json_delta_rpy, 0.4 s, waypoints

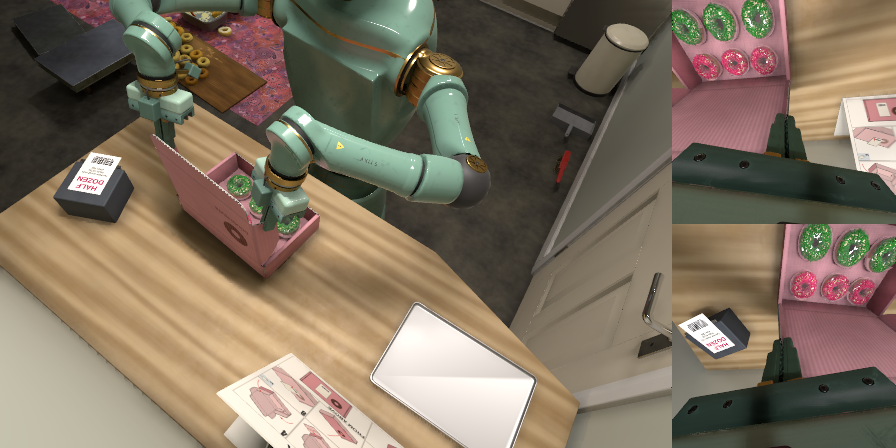R 563 -102 219, 26 10 -96, -33 94 1, 2. L 565 184 220, 26 -11 -96, 34 94 -1, 2. Base. Camera 832 487 873, -45 -27 -85, -62 78 8

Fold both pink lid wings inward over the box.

{"right": {"position": {"x": -2.1, "y": 13.6, "z": 0.5}, "rotation": {"roll": -0.8, "pitch": -0.2, "yaw": -25.1}, "grip": 0.00}, "left": {"position": {"x": -2.0, "y": -14.3, "z": -0.5}, "rotation": {"roll": 0.7, "pitch": 0.4, "yaw": 24.7}, "grip": 0.00}, "base": {"forward": 0.1, "left": -0.2, "turn_left": 0.0}}
